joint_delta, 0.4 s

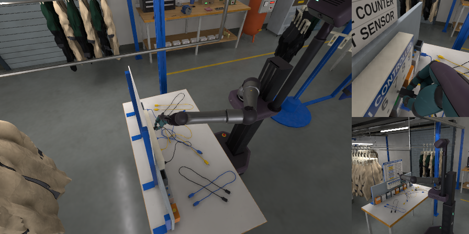R joints -47 81 -80 69 45 46 94, 748 22 208, 54 2 -84, 2 -100 -1, 1, tips 14 36 123, 16 60 125, 7 45 64, -11 43 57, -22 41 52. Torso joints 763. Base. Camera 863 679 1087, -23 -61 -76, -94 34 1

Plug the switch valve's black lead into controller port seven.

R508504500484499504506499t508538478i509460475m500500499r500500500l500500499 B500500500
